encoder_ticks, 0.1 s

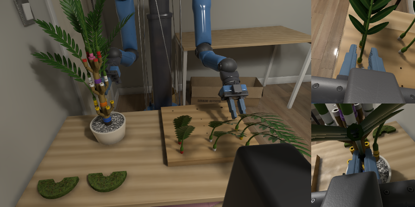R joints 13 -6 121 3 -46 -1, 580 -325 903, 92 -18 -35, -20 -98 -2, 10. L joints 0 15 87 4 -48 -5, 711 199 805, 81 -6 -58, -7 -100 0, 26. Torso joints 578. Base. Camera 1266 -165 1264, -84 6 -55, 11 99 -6
2197,1981,3427,2078,1529,2032,10,2043,2222,3041,2096,1500,1991,26,578,0,0,2048

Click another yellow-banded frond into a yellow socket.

2196,1990,3417,2072,1500,2032,0,2043,2239,3002,2098,1522,1987,26,578,0,0,2048
